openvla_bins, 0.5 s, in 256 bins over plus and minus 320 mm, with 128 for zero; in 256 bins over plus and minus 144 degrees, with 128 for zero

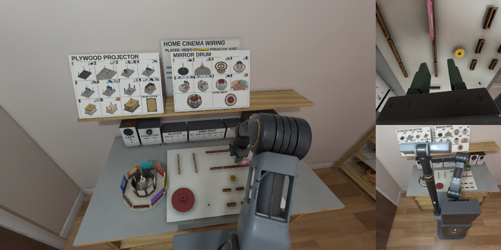R 260 175 770, 0 77 63, 26 61 -75, 36. Base. Head -6 39. Camera 740, 0 -78 -63

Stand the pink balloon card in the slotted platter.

153 131 138 128 133 133 98 128 128 128 128 128
